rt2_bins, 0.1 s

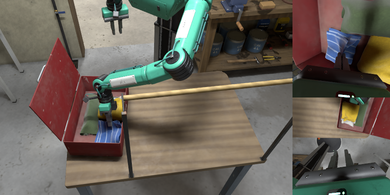R 352 -23 364, 1 -1 -100, 81 -58 1, 22. L 632 131 59, 30 34 -89, -78 -45 -43, 2. Base. Camera 1095 682 1091, -52 -38 -77, -58 81 0

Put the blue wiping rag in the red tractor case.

0 128 128 128 128 128 128 204 127 127 125 129 127 127 248 128 128 128
